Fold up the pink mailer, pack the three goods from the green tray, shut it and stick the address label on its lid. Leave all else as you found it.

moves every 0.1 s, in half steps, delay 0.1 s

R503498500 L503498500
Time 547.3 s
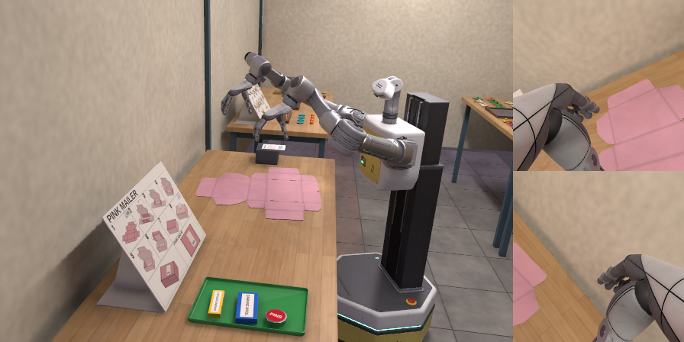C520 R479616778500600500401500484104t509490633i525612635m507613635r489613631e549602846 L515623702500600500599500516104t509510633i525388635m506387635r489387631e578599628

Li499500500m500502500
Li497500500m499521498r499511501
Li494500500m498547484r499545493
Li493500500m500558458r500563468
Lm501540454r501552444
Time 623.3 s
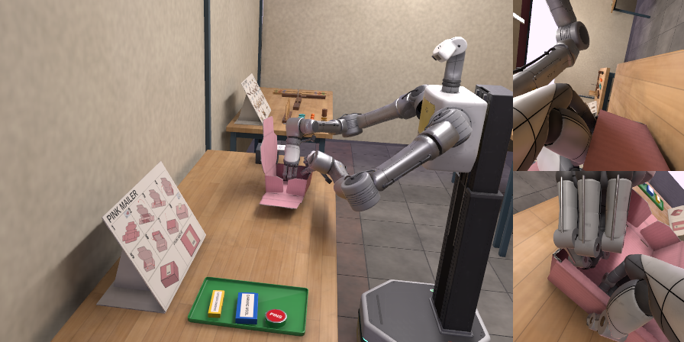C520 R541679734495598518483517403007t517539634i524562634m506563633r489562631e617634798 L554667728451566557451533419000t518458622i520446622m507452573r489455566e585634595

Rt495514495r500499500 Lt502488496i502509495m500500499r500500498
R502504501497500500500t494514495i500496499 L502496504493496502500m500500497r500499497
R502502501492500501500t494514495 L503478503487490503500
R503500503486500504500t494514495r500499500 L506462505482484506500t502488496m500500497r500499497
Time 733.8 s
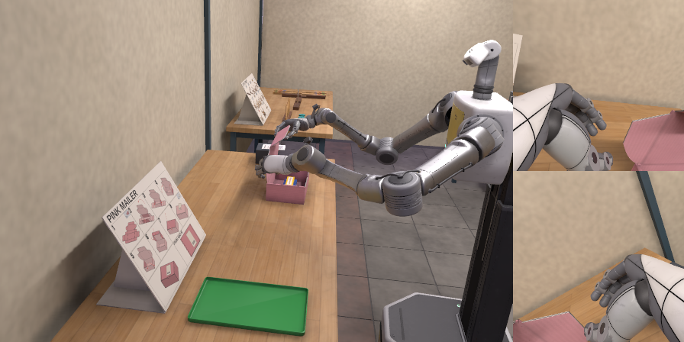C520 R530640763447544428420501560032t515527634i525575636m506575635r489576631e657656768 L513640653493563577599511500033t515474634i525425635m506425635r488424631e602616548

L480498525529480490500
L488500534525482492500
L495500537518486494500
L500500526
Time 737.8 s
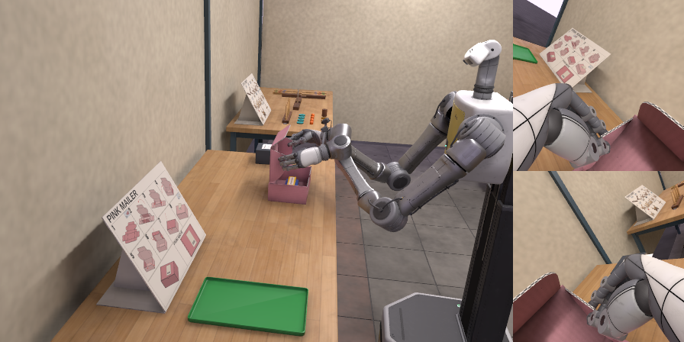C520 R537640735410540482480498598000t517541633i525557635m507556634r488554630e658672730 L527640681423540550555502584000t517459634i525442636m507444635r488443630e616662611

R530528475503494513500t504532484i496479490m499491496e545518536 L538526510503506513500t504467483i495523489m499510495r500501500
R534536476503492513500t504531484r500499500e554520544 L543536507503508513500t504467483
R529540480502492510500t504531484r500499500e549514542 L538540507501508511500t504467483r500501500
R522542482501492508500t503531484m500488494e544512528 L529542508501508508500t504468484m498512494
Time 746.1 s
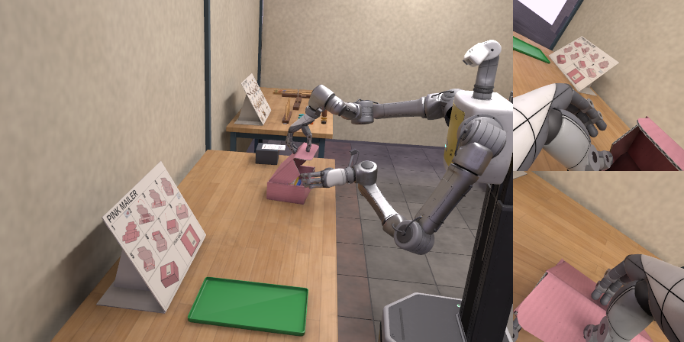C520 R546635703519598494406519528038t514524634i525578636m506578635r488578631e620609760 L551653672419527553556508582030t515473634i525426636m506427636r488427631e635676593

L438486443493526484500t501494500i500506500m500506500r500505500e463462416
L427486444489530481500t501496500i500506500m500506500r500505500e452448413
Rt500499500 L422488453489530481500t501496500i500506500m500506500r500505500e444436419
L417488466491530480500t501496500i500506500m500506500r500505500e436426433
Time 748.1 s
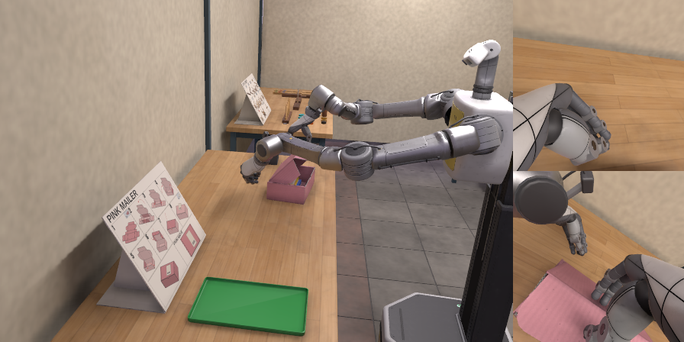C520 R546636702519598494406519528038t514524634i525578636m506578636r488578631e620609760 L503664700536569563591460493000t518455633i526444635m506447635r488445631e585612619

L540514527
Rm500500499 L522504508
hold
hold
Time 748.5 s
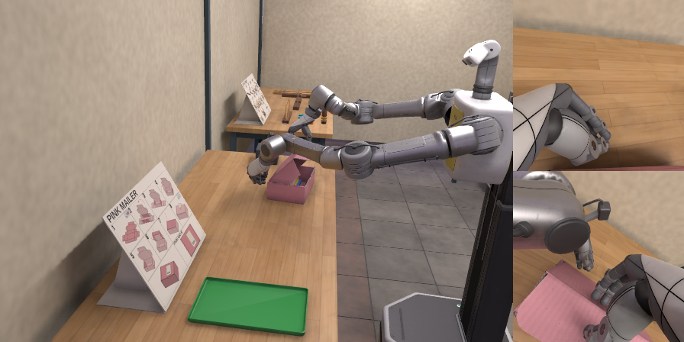C520 R546636702519598494406519528038t514524634i525578636m506578636r488578631e620609760 L509667705537570561591459491000t518455633i526444635m506447635r488445631e586615617

hold
hold
hold
R501498498 L505496497
Lt500498500i499503500
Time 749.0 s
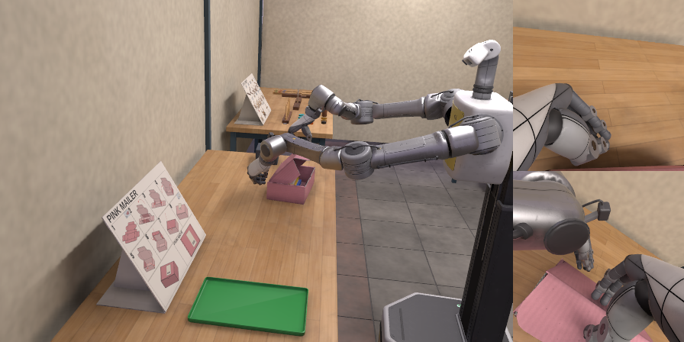C520 R546636703519598494406519528038t514524634i525578636m506578635r488578631e620609760 L509667705537569561591459491000t518455633i526444635m506447635r488445631e586615617

Lt500497500i499503499
L504498498
Lt500497499
L507496498t500497499i499503499
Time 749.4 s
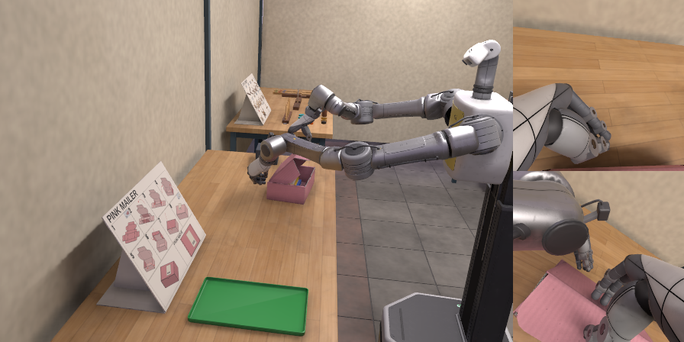C520 R546636702519598494406519528038t514524634i525578636m506578635r488578631e620609760 L509667704537569561591459491000t518455634i525444636m506447635r488445631e586615616

L517496495
R504500498500500503500t500500499 L526498493500502500500e498504478
R508504496504500511500 L528498491
R514508496506502521500 L523498493
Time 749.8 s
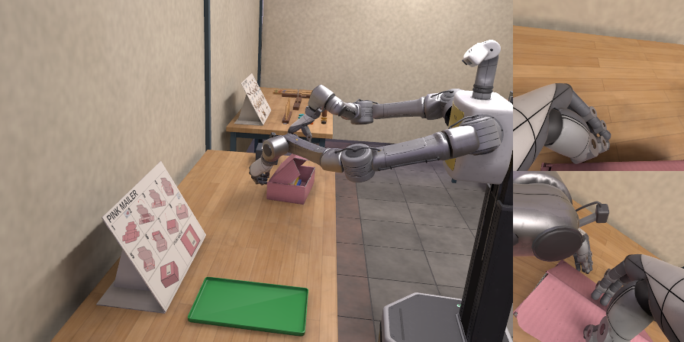C520 R546636702518598494406519528038t514524634i525578636m506578635r488578631e620609760 L512667704537570561591459491000t518455634i525444636m506447635r488445631e585616612

R517512495508502525500m500500501 L515498494t500498499
R517514495507502526500i500499500m500501501r500499500
R517516495507500529500t500504500i500496499m500499500r500496500 Lt501488495i498509496m500503498
R518518494510500532500t500506499r500495500 Lt501485495i497511496
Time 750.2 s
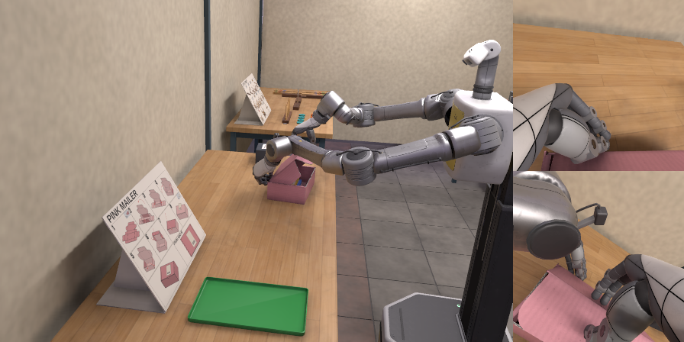C520 R548638702501600499404502529038t514524633i525578636m506578636r488578631e623614763 L514667703538570561591459491000t518454634i525444636m506447635r488445632e585617608

R518520494512500533500t500506499i500496499m500498499 Lt501485495
R517520495511500534500t500506500r500498500 Lt502483493i497512495m499504498
R514518496508500532500t500505500e518526512 Lt502480491i497514493
R511516496507500529500t500504500 Lt502478490i497516493m500505497
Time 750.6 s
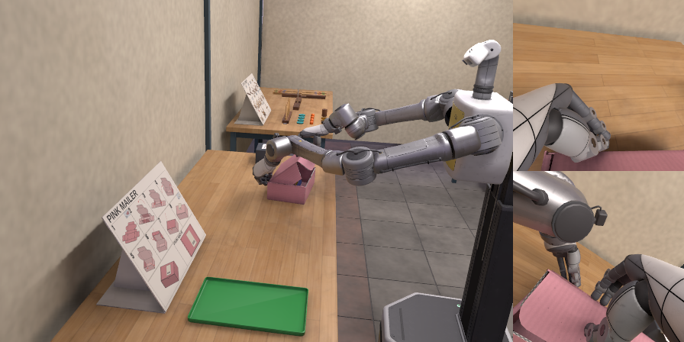C520 R550642701475596508408474528033t515526634i525575635m506577635r488573631e629621767 L514667703538569561591459491000t518452633i525444636m506447634r488444632e585617608

R507514498509500528500t500502499m500499500 Lt503473486i496519491m500507496
R507514498509500528500i500498500 Lt503471484i495520490m500508496
R507514498509500528500t500501500 Lt506474485i494519491m499507496
R504514498508500525500t500500501i500499500 Lt504482491i496514494m499504498
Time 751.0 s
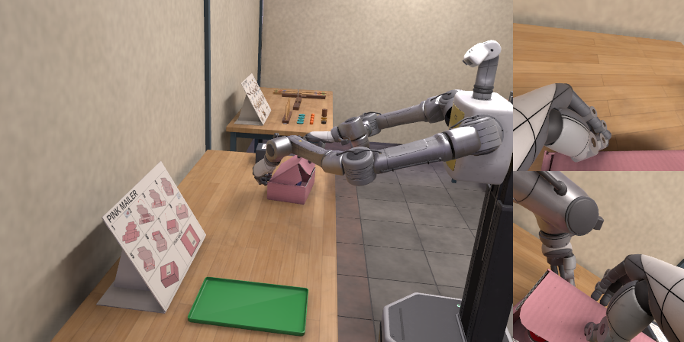C520 R551644701458590512414457526032t515527633i525574635m506576635r488573631e631625767 L514667703538569561591459491000t519450633i526444636m507448634r488444632e585617608

R504512498507500523500 Lt502492495i498510496m499501499
R501512498508500525500t500499500i500503500m500501500r500503500e510516500 Lt500501499i499505498m500498501r500502499
R501514498508500525500r500505500e510514500 Lt499504500i500502499m500497501r500501499
R503514500507500526500t500498500m500501501e510516500 Li499501500m500497502
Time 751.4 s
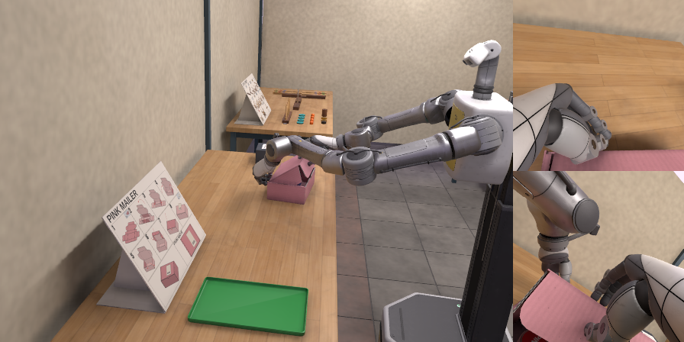C520 R551646701443580517423441523032t515526634i525574635m506576635r488573631e633629767 L514667703538569561591459491000t518452632i527444636m506449633r488444632e585617608

R503514500507500526500t499497501i500502501m500501501r500503500
R502516501509500528500 Lt502491497i498508497m500501500r500502499
R506522499509500528500t500497500 Lt504479490i496516493m500505497r500504498
R510530498508500525500t500498500 Lt506471485i494520490m500508495r500505498
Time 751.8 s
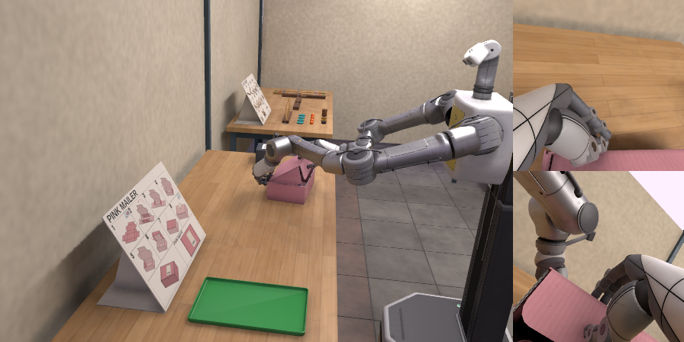C520 R552648701428566522437424519038t514524634i525578636m506577636r488578631e636635767 L514667703538569561591459491000t518452632i527444636m506448634r488444631e585617608

R514536496507500523500
R517538495506500518500e510522490
R514528496500500500500e504510495 Li493521490m500505497
R510514498494500482500t500501500i500499499m500499499 Lt505476487
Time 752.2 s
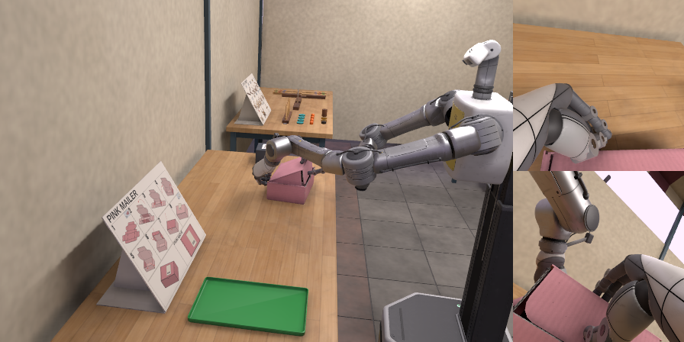C520 R554654700420554524448416516040t514522634i525578636m506578636r488578631e638639765 L514667703538569561591459490000t519447630i527443636m506451632r488445631e585617608

R508506499493500474500 Lt503474487
R508508499493500471500 Lt503474486m499504498
R508510496493500474500i500498500 Lt504482490i495518492m499502499
R508512496492500478500m500498500e497496500 Lt501494496i497512496m499499501r501500500
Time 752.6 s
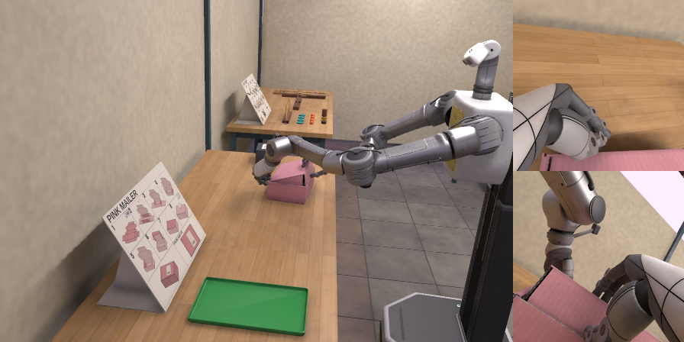C520 R556657699431569521433428520039t514523634i525579635m506579635r488579631e639639766 L514667703538569561591459490000t519446631i527442637m506451632r488447630e585617608

R508514496494500479500 Lt500500498i497508497m500497501
R507514498494500479500i500497500 Lt499507501i498503499m500495502r500498501
R507518498493500474500m500497500 Lt499506501
R506522499491500467500 Li499502500m500496503
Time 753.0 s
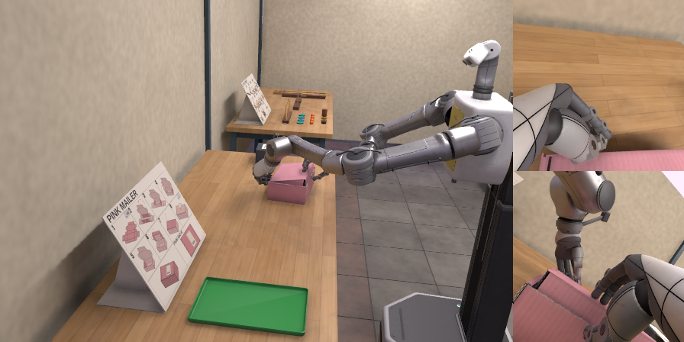C520 R558660699441579518424439523039t514523634i525578635m506579635r488579631e638638766 L514667703538569561591459491000t519450631i527443636m506450632r489446631e585617608

R503516500489500466500e493488499
R503508500491500470500e489484501
R501502498494500482500i500501500m500497499e491490498 Lm500498501
R503496500t500499500i500503500m500499499r500501500 L501496498
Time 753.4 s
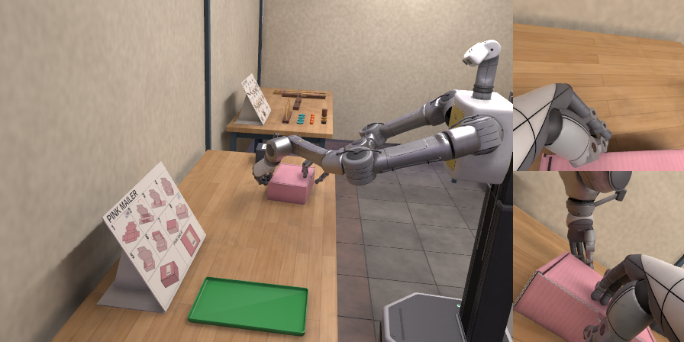C520 R559665698461591512412460526038t514523634i525576635m507578636r488579631e637637766 L514667703538569561591459491000t518453631i526443636m506448635r489445631e585617608

R507476498t500497500i500505500m500502499r500503500 L489482504
R508454499t500502500i500498500m500498500r500498500 L478468508
R507436503502500507500t500504500i500497500m500499501r500496500e487472507 L481450508500500500500
R507430513504498514500t501514498i499492499m500496500 L490442502
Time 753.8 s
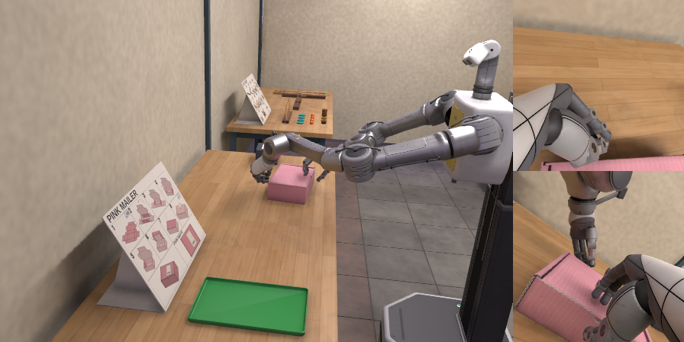C520 R560660698464593510411462527040t514522634i525579635m507578635r488580631e636635767 L512664704538569561591459490000t518454632i526444636m506447635r489445631e585615612

R513436538506498518500t500502500i500498500m500499500 L494434501i499502499
R517446565505498519500t500506499i500496499m500497499 L494430501
R521460586506498521500t499496501i500502501m500500501e557474576 L497436500
R521468592506498521500i500502500e567470582 L499450502
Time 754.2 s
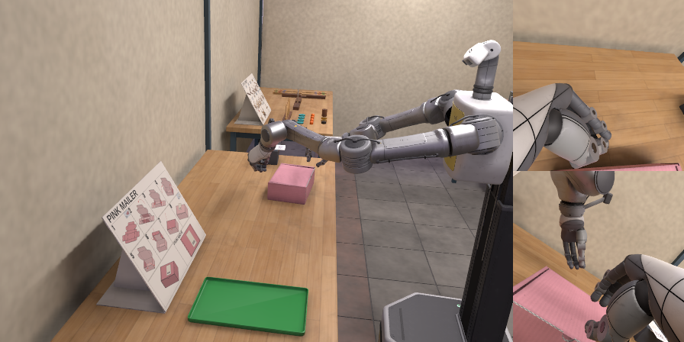C520 R562646708451586513417450524027t515530634i525572635m506574635r488576631e643628779 L509649704538569561591459491000t518454632i526444636m506447635r489445631e583606613

R521474592506498521500m500501500e575472579 L502472501
R521474592505498522500e582474574 Lt500500501
R521476592506498521500t500499500e587472570 L503498497
R522478590505496519500e591468563
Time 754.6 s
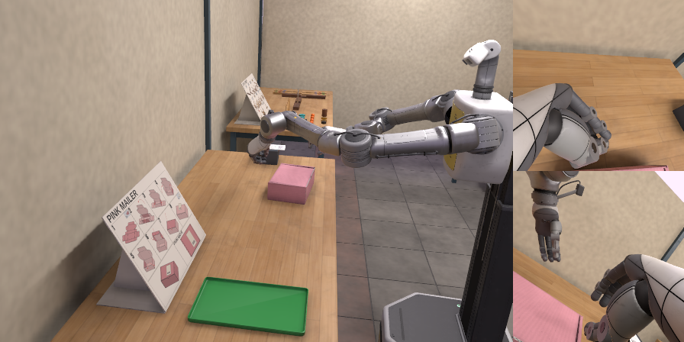C520 R565641726440578516424438520032t515527634i525575635m506575635r488576631e655623792 L508644705538569561591459491000t518454632i526444636m506447635r489445631e582604614

R521478586505498519500e585468553
R519480582505498519500e579468543
R514482568e562466532
R511484550502500504500e544470522
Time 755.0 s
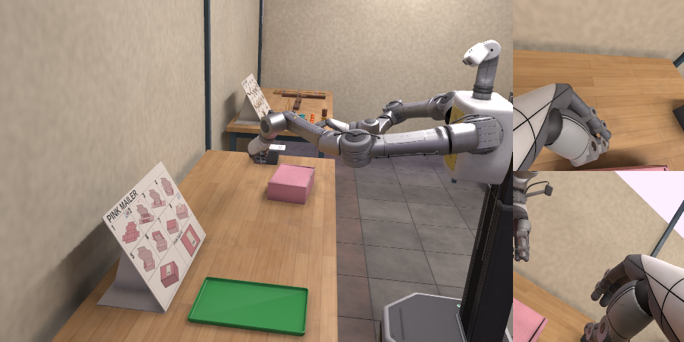C520 R569636745429568517434427516032t515527634i525575635m506575635r488576631e674616804 L508644705538569561591459491000t518454632i526444636m506446635r489445631e582604614

R507490526e521484509
Re506498502
hold
hold
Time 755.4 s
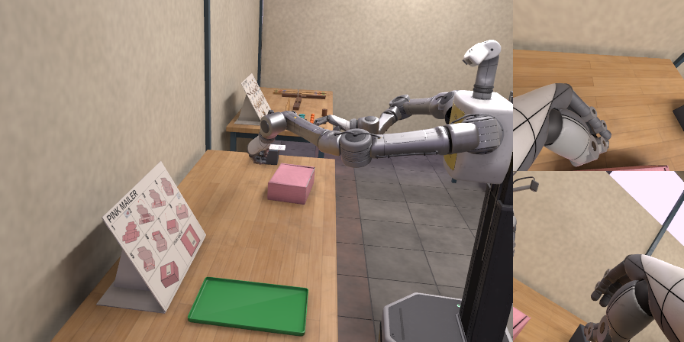C520 R570634753428567517435426516032t515527634i525575635m506575635r488576631e680612807 L508645705538569561591459491000t518454632i526444636m506446635r489445631e582604614

hold
hold
R501496496
hold
hold
